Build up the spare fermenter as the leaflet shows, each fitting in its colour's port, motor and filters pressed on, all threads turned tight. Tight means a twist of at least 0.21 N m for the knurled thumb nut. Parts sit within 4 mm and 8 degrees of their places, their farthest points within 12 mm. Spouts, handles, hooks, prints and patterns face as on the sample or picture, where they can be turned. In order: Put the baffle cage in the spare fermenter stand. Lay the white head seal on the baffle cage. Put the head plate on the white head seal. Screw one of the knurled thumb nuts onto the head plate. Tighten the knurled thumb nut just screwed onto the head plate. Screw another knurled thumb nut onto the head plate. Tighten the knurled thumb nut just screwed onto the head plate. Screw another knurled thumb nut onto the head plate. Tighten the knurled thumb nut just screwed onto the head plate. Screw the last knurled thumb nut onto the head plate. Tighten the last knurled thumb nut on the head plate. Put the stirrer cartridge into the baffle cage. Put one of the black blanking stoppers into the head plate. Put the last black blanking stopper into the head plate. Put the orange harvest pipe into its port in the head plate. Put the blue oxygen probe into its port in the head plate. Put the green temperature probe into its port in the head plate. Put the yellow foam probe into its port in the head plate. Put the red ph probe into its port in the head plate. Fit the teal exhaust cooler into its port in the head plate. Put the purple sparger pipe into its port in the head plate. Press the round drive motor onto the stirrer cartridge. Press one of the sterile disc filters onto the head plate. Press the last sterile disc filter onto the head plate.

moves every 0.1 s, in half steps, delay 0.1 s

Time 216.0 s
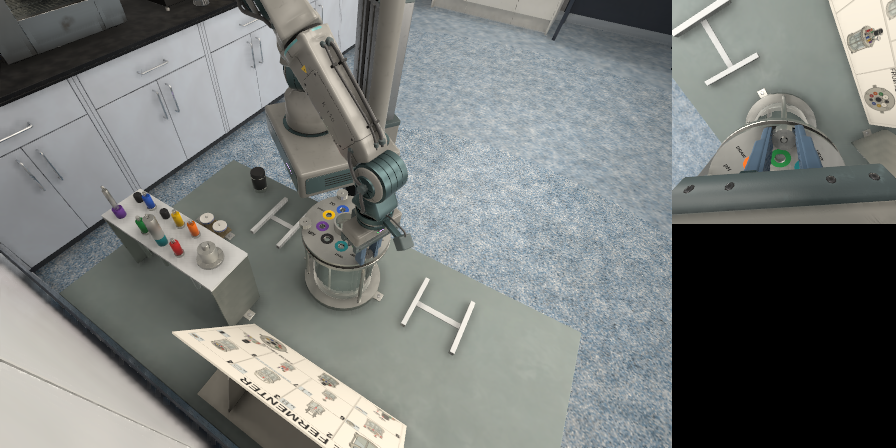C550 R521652358499600501417500444026e476540411

R500498502500536500500
R500498502500542500500e508496503
R500498500500568500500
R500498500502596500500
R500498500502610500500
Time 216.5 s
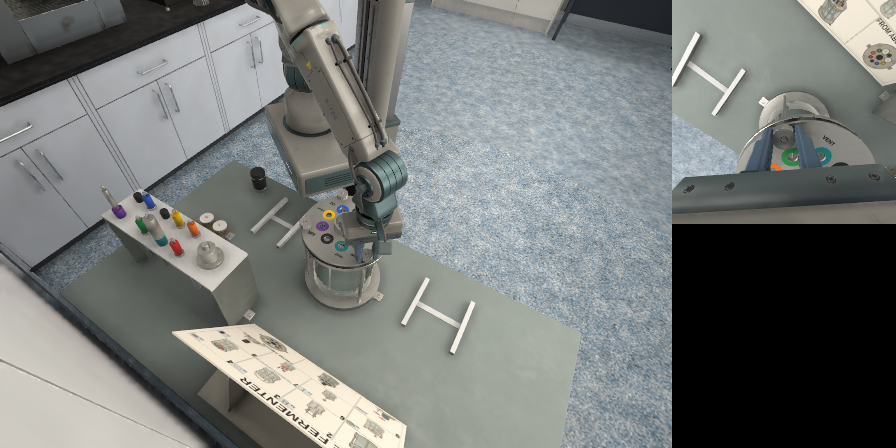C550 R521652358499600501401500489026e479539412

R500498500500614500500
R500498500500614500500
R500498500500614500500
R500498500500614502500
R500498500500614502500
